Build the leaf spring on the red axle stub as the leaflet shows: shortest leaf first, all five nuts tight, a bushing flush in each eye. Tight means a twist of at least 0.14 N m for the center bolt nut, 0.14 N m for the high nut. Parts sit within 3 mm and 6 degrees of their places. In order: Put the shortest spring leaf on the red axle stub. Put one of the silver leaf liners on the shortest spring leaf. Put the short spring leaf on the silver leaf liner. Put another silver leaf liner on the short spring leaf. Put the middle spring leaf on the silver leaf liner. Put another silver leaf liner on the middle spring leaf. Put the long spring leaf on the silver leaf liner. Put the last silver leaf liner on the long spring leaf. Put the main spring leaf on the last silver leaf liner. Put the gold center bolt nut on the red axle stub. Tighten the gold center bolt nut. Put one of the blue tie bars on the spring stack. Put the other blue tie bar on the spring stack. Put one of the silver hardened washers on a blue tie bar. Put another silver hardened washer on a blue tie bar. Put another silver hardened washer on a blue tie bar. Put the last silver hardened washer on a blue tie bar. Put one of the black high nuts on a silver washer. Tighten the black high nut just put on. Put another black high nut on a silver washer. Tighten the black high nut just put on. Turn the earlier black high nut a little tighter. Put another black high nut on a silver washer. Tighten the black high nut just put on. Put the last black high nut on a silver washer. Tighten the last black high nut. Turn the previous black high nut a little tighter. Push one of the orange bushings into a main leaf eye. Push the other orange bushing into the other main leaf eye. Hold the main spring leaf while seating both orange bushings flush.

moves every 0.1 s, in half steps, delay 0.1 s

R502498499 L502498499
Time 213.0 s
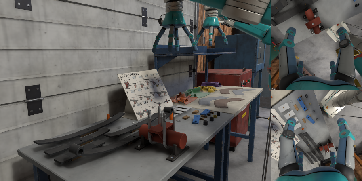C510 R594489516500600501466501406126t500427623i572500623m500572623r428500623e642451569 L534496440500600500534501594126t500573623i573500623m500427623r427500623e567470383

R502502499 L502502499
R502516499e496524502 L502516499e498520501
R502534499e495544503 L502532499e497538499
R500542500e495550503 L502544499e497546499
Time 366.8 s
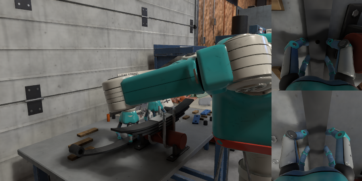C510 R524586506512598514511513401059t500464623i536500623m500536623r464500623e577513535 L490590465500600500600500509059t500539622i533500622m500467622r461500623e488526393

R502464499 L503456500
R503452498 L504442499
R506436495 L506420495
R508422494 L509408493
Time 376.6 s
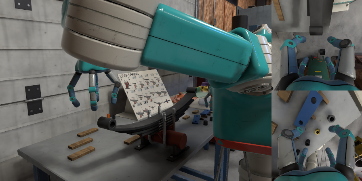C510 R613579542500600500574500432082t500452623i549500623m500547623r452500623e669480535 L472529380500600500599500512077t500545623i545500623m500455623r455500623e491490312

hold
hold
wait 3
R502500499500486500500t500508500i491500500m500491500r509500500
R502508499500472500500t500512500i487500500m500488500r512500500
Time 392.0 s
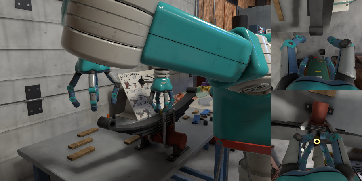C510 R523554448500600502593499537027t500480623i520500623m500520623r479500623e557497511 L472529380500600500599500512077t500545623i545500623m500455623r455500623e491490312

R502498499500388500500
R502498499500388500500
R502498499500386500500
R502498499499386498500
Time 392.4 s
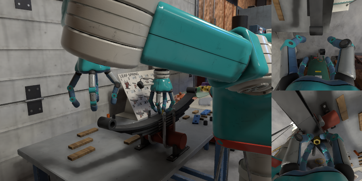C510 R523554447500600502522498598027t500480623i520500623m500520623r479500623e557499511 L472529380500600500599500512077t500545623i545500623m500455623r455500623e491490312

R500498500499386498500
R500496500500386500500
R503496500500386500500
R503498500500388500500
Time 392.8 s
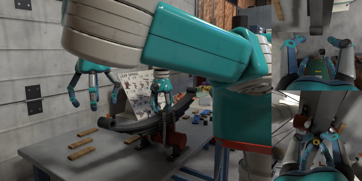C510 R523554448500600501448499585027t500480623i520500623m500520623r479500623e557500511 L472529380500600500599500512077t500545623i545500623m500455623r455500623e491490312

R502498499500388500500
R502498499500388500500
R502498499500386500500
R502498499500386500500
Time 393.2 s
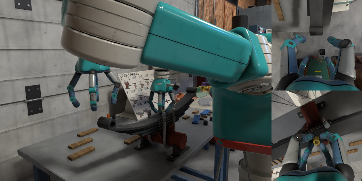C510 R523555448500600501401500516027t500480623i520500623m500520623r479500623e557501511 L472529380500600500599500512077t500545623i545500623m500455623r455500623e491490312

R502498499500388500500
R502498499500386500500
R502498499500386500500
R500498500500418500500
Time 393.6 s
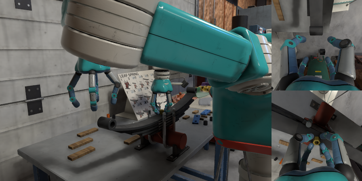C510 R523555447500600501431501427027t500480623i520500623m500520623r479500623e557502511 L472529380500600500599500512077t500545623i545500623m500455623r455500623e491490312

R500498500502464499500
R502496499
hold
Rm500499500
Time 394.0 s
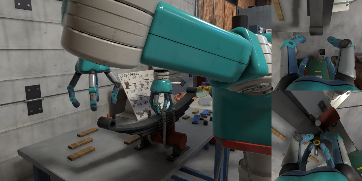C510 R523555448500600502444502417027t500480623i520500623m500520623r479500623e557502511 L472529380500600500599500512077t500545623i545500623m500455623r455500623e491490312

Rt500504500i496500500m500495500r504500500
R502496499500502500500
R502496499500510500500t500504500i496500500m500495500
R502496499500520500500t500504500i495500500m500495500r504500500
R502498499498550501500t500504500m500495500r504500500
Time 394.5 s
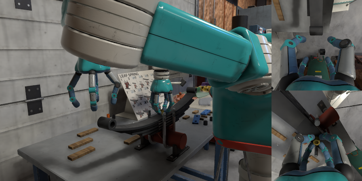C510 R523555447500600502441502419019t500484623i517500623m500516623r482500623e557502511 L472529380500600500599500512077t500545623i545500623m500455623r455500623e491490312

R500498500498588501500t500503500i495500500m500495500
R500498500500608500500t500501499i499500499m500498499r501500500
R502496499502614499500t500508496i490500495m500489494r509500496
R502498499501616502500t500514492i481500489m500481488r518500490
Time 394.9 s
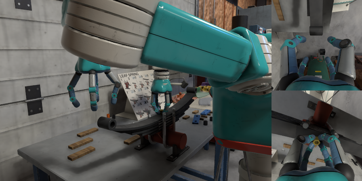C510 R523555447500600501406501466015t500485624i515500624m500513624r484500623e557502511 L472529380500600500599500512077t500545623i545500623m500455623r455500623e491490312

R502496499501618502500t500517490i477500486m500476484r523500486
R502496499500616500500
R502496499500616500500r521500487
R502496499501616502500i479500487
